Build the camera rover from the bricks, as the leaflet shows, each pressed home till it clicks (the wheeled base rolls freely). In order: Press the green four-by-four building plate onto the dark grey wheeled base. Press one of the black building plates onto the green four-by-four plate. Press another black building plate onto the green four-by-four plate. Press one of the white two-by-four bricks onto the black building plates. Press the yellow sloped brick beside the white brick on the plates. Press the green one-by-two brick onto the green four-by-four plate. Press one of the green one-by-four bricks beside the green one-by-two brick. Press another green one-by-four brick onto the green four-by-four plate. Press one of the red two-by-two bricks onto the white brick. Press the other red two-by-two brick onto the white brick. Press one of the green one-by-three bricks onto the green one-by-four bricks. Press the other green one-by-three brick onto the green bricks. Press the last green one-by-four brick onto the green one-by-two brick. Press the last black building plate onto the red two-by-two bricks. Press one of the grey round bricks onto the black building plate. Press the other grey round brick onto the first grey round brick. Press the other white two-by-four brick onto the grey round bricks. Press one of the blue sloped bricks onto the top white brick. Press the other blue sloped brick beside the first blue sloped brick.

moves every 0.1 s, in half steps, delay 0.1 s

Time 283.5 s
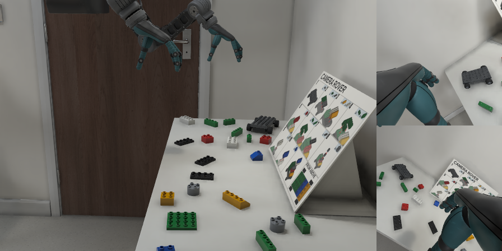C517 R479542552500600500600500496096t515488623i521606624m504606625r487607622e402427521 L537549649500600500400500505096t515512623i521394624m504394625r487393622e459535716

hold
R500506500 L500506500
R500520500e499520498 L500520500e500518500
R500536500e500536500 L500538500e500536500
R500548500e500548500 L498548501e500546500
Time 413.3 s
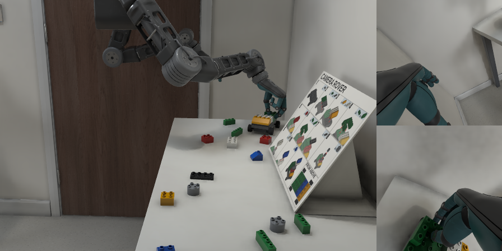C517 R585596617498600498592501460010t515532624i524558626m506557625r490543556e496545564 L524581715500600500400500494096t515512623i521394624m504394625r487393622e413556728

R500502500t500501500i500501500m500499500
Rt500498500i500502500m500502500
R500500500t500496500i500504500m500504500
R500494500t500491500i500511500m500512500r500499502
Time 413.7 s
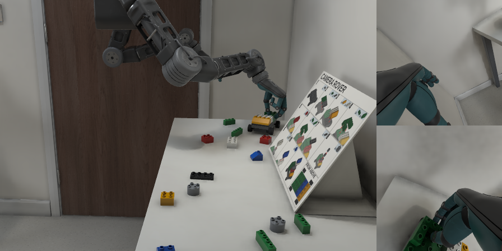C517 R585596617498600498592501460014t515530625i524560626m506559626r490543556e496545564 L524581715500600500400500494096t515512623i521394624m504394625r487393622e414556728

R500482500m500511500r500498506
R499466498t500497500i500506500m500507500r500497507
R492456495r500498506
R464462477500504500500r500499504
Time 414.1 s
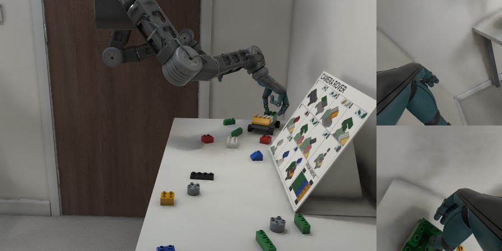C517 R584591617498600498592501460032t515523625i524569626m506570626r490540562e496544564 L524581715500600500400500494096t515512623i521394624m504394625r487393622e414556728

R431478460500508500500
R415494449502508499500r500500502
R412502448502508499500e437494430
R414504447500510500500
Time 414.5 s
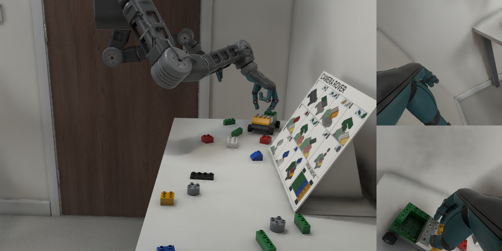C517 R570587608499600499590501456031t515524625i524569626m506570626r490540566e488545554 L524581715500600500400500494096t515512623i521394624m504394625r487393622e414556728

R414504447500510500500
R415514449502508499500
R418524452500508500500
R437530464500506500500
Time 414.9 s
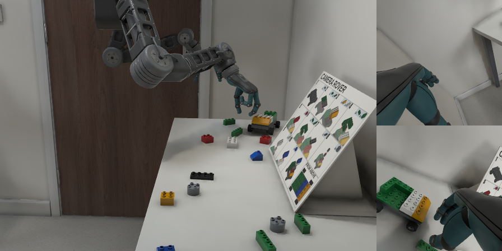C517 R552589597500600500587500450031t515524625i524569626m506570626r490540566e474542540 L524581715500600500400500494096t515512623i521394624m504394625r487393622e414556728

R459530477500504500500
R481522488
hold
hold
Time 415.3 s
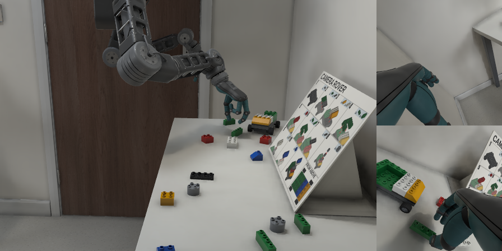C517 R545594593500600500586500448031t515524625i524569626m506570626r490540566e466539534 L524581715500600500400500494096t515512623i521394624m504394625r487393622e414556728

hold
R509522507500502500500e510508509
R515542511
R514546510
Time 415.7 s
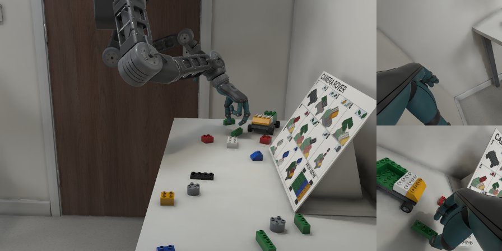C517 R546597594500600500585500447031t515524625i524569626m506570626r490540566e467540535 L524581715500600500400500494096t515512623i521394624m504394625r487393622e414556728

R506538504
R500528500
R497520499
R500510500
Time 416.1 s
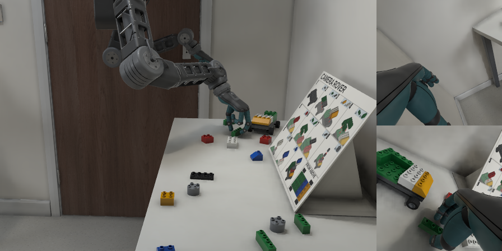C517 R547604595500600500585500447031t515524625i524569626m506570626r490540566e467542538 L524581715500600500400500494096t515512623i521394624m504394625r487393622e414556728

R500504500
hold
hold
Rt500506500i500494500m500494500
hold
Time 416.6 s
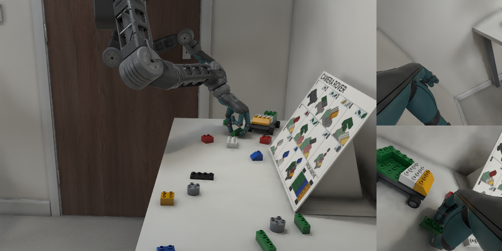C517 R547605595500600500585500447030t515524625i524569626m506570626r490540566e467543539 L524581715500600500400500494096t515512623i521394624m504394625r487393622e414556728

Rt500506500i500494500m500494500
Rt500505500i500493500m500494500
Rt500505500i500494500m500494500
Rt500505500i500493500m500494500
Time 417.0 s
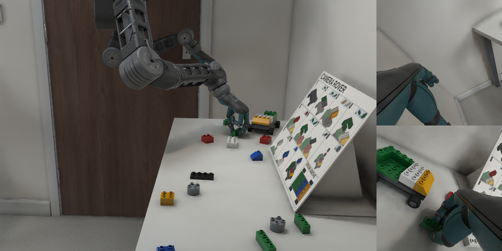C517 R547605595500600500585500447015t515531625i524561626m506561626r490540566e467543539 L524581715500600500400500494096t515512623i521394624m504394625r487393622e414556728

Rt500502499i500497499m500499499
Rt500506498i499497498m500498498r500501498
Rt501507498r500500497
R500498500i499498499r500500497
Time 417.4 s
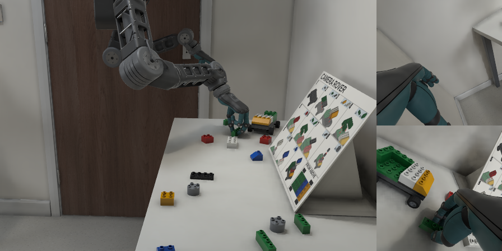C517 R547605595500600500585500447013t515532625i524559625m506560625r490540565e467543539 L524581715500600500400500494096t515512623i521394624m504394625r487393622e414556728

R500486500t501505498r500500497
R502466499
R505442502
R510420509
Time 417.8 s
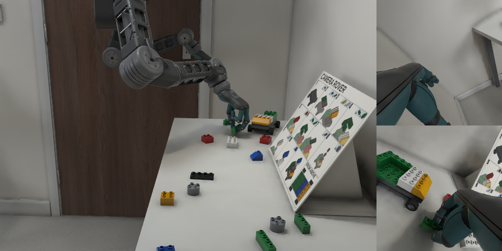C517 R547600595500600500585500447013t515532624i524559626m506560625r490540562e467542538 L524581715500600500400500494096t515512623i521394624m504394625r487393622e414556728

R524422525500498500500e536496510
R545442547500494500500
R563468564500492500500
R568486573500492500500
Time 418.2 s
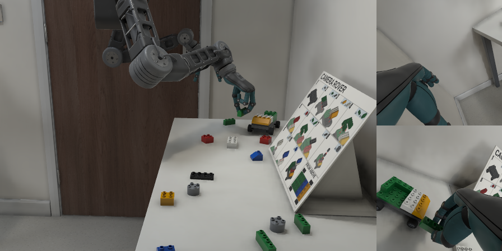C517 R554586601500600500586500450013t515532624i524559626m506560625r490540561e474542540 L524581715500600500400500494096t515512623i521394624m504394625r487393622e413556728

R569498575500492500500
R570502572500492500500
R563504564500492500500
R547508551500494500500
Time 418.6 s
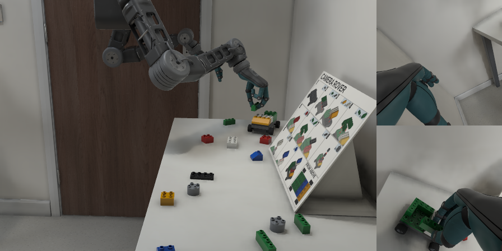C517 R568586616500600500589500454013t515532624i524559626m506560625r490540561e487547556 L524581715500600500400500494096t515512623i521394624m504394625r487393622e413556728

R528508530
R511506513
hold
hold
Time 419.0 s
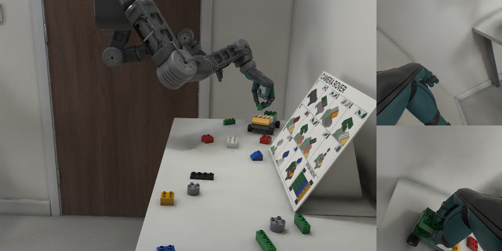C517 R574587622499600500590500456013t515532624i524559626m506560625r490540561e492547563 L524581715500600500400500494096t515512623i521394624m504394625r487393622e413556728

hold
R498508501500500496500e500498494
R497518503500500494500
R496526501
R498532501
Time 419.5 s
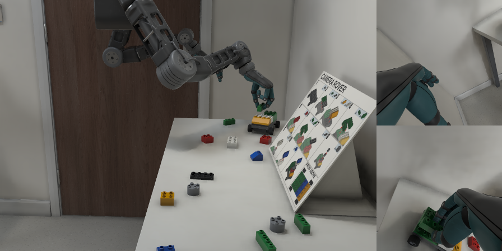C517 R573589622502600500590498456013t515532624i524559626m506560625r490540561e492547563 L524581715500600500400500494096t515512623i521394624m504394625r487393622e413556728

R501526497
R501516497
R501510497
R499508498
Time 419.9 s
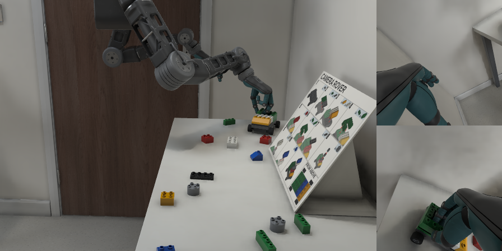C517 R573594622502600500590498456013t515532624i524559626m506560625r490540561e490548563 L524581715500600500400500494096t515512623i521394624m504394625r487393622e414556728

R500506500
hold
R500502500
hold
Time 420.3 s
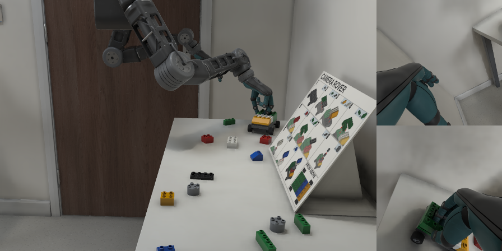C517 R574595622502600500590498456012t515532624i524559626m506560625r490540561e490548563 L524581715500600500400500494096t515512623i521394624m504394625r487393622e414556728

hold
R497508499t501509498i499494499m500496499r500501499
R496514500t501515496i499491498m500493498r500501498
R493520498t502519494i498490496m499492496r500501497
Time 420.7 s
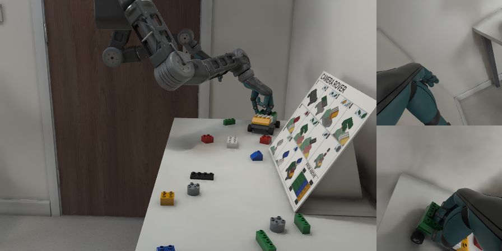C517 R574595622502600500590498456012t515532624i524559626m506559625r490541561e490548563 L524581715500600500400500494096t515512623i521394624m504394625r487393622e413556728

R491524499498500501500m499492497
R491520499r500501497
Ri499491497m500493497
R493514498
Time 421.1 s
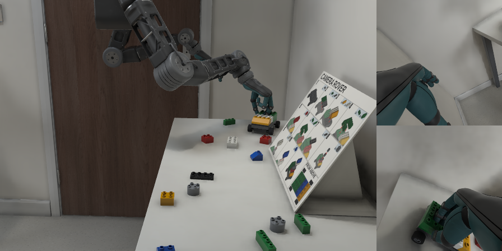C517 R574596622504600500590497456011t515533624i523558625m506558625r490542558e489549563 L525581715500600500400500494096t515512623i521394624m504394625r487393622e413556728

R496510500
R498506501
R498504501
R498502501
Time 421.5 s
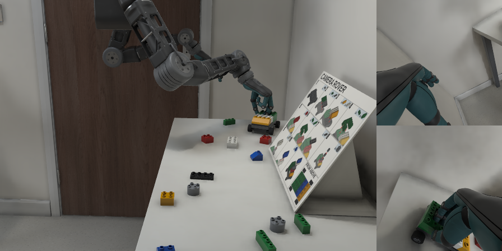C517 R573596622503600499590497456011t515533624i524558625m506559625r490542557e490549563 L524581715500600500400500494096t515512623i521394624m504394625r487393622e413556728

hold
hold
Rt501514496i498493498m499494498r500501499
Rt500505499i499497499m500498499r500500499
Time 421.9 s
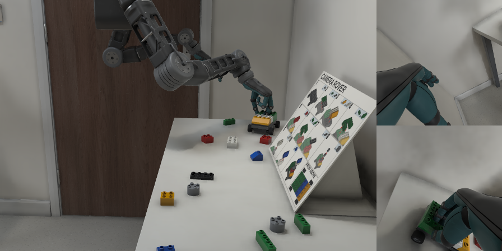C517 R573596622503600499590497456011t515533624i524559625m506559625r490542557e490549564 L524581715500600500400500494096t515512623i521394624m504394625r487393622e414556728

R500502500t500499500i500501500m500501500r500499500
Rt500497500i501503500m500503500r500499501
Rt500495500i500505500m500505500r500500501
Rt500491500i500511500m500509500r500499504
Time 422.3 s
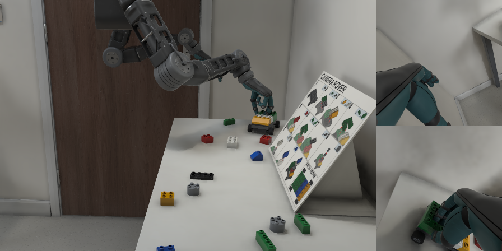C517 R573596622502600499590497456014t515531624i524560625m506561625r490542556e490549564 L524581715500600500400500494096t515512623i521394624m504394625r487393622e414556728

Rt500494500i500512500r500499505
Rt500497500i500511500r500498506
Ri500504500m500504501r500499505
Ri500498500r500500504
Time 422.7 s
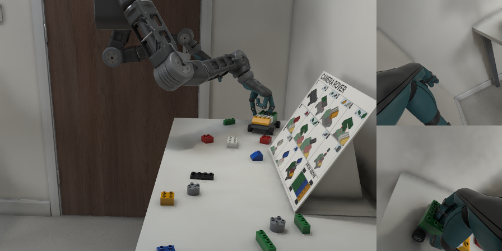C517 R573596622502600499590497456031t515524624i524572625m506567624r490541562e490549564 L524581715500600500400500494096t515512623i521394624m504394625r487393622e414556728

Rm500503501
Ri500497500m500503501
R502498499r500500501
R502492499m500504501
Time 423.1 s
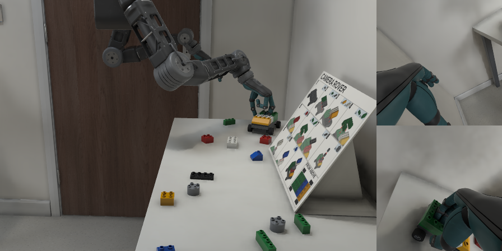C517 R573596622502600499590497456030t515524624i524570625m506568625r490541565e490549564 L524581715500600500400500494096t515512623i521394624m504394625r487393622e414556728

R502482499
R497466497500502500500m500501500
R490454491500504500500m500498500
R463460469501512502500e486494469
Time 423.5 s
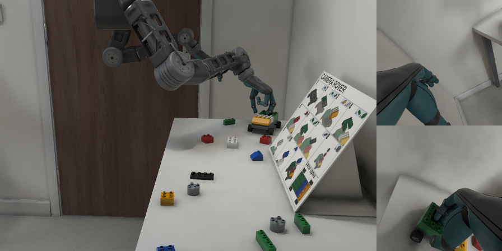C517 R573592622503600499590497456032t515524624i524569625m506572626r490541566e490548563 L524581715500600500400500494096t515512623i521394624m504394625r487393622e414556728

R435478447501520502500e463496452
R419492432501526502500e445500446
R416502431501526502500e439500446
R417506433501526502500e437496447
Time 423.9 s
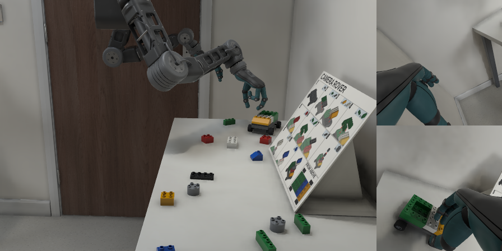C517 R562587612502600500583498445030t515524624i524569625m506570626r490541566e484547555 L524581715500600500400500494096t515512623i521394624m504394625r487393622e414556728

R417508433500526500500e436490449
R416512431498526501500e434486450
R416514431499526503500e435482452
R419516432501528502500e435476452
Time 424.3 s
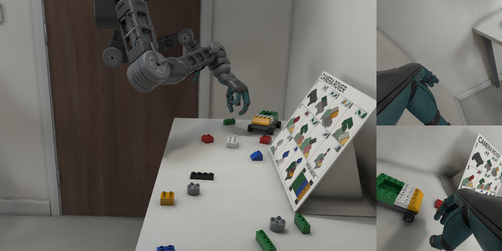C517 R545588598502600500572499430030t515524624i524569625m506570626r490541566e470546543 L524581715500600500400500494096t515512623i521394624m504394625r487393622e414556728

R419516432501528502500e435468452
R417518433499526503500e437462453
R420518434499524503500e443458455
R435514447499520503500e454462464
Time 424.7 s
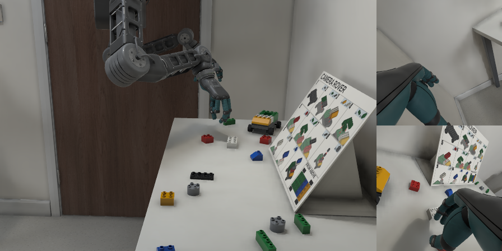C517 R527592584501600500557500418030t515524624i524569625m506570626r490541566e456539533 L524581715500600500400500494096t515512623i521394624m504394625r487393622e414556728

R454510462500516500500e469468475
R476504481e484482487
R491502493
hold
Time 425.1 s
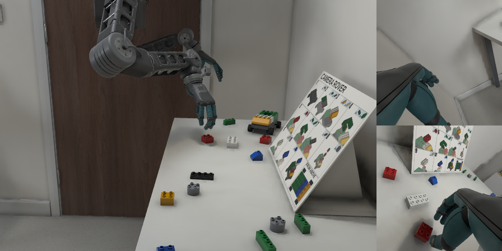C517 R517594575501600500547500412030t515524624i524569625m506570626r490541566e449532527 L524581715500600500400500494096t515512623i521394624m504394625r487393622e413556728

hold
R512524504t500494500i500506500m500506499
R522544507499502503500t500491500i500509500m500509499
R517548506m500508500
